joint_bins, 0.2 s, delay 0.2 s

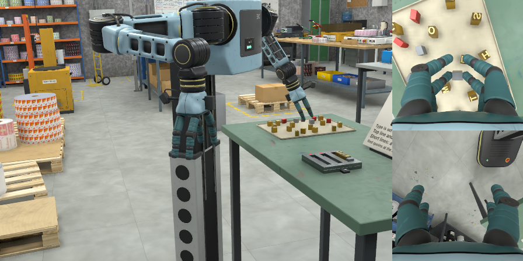R joints 91 147 -103 138 -99 82 82, 149 -481 1071, 0 0 -100, 0 100 0, 112, tips 19 -66 131, 19 66 131, -19 66 131, -19 -66 131. L joints 66 127 -129 119 28 -13 149, 168 536 928, 39 16 -91, 37 -93 -1, 15, tips 19 16 131, 19 -16 131, -19 -17 131, -19 16 131. Torso joints 857. Base. Camera 627 -1361 1369, -46 85 -25, 88 46 -4

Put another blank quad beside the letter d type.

128 128 127 128 128 127 128 255 128 128 128 128 128 128 128 128 128 128 128 128 126 107 138 142 119 110 125 36 128 128 128 128 128 128 128 129 128 128 127 128 129 128 128 128
